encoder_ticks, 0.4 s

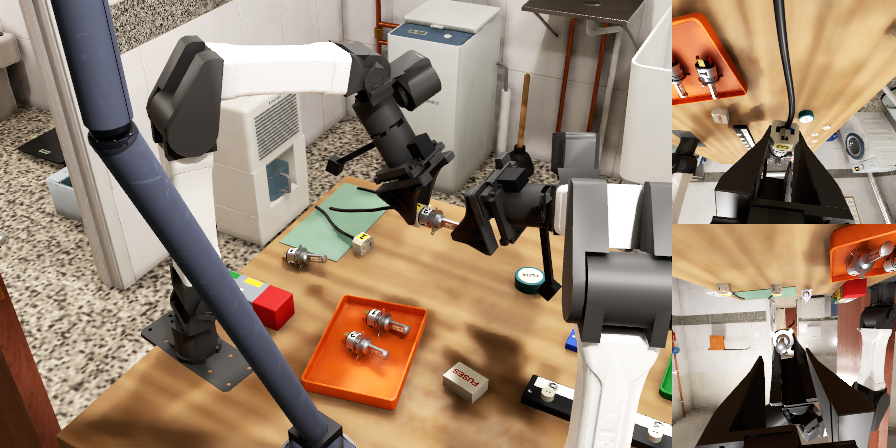R joints 32 11 112 -1 36 -36, 382 45 153, 0 95 -30, -99 -5 -15, 54. L joints 21 4 98 57 65 -64, 381 139 138, 14 -51 -85, 99 5 14, 32. Camera -392 -417 779, 60 56 -57, 66 -75 -5
2409,2170,3318,2037,2453,1643,54,2283,2093,3168,2701,2783,1317,32

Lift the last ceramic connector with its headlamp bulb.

2412,2173,3316,2035,2455,1645,54,2286,2078,3177,2701,2784,1320,22
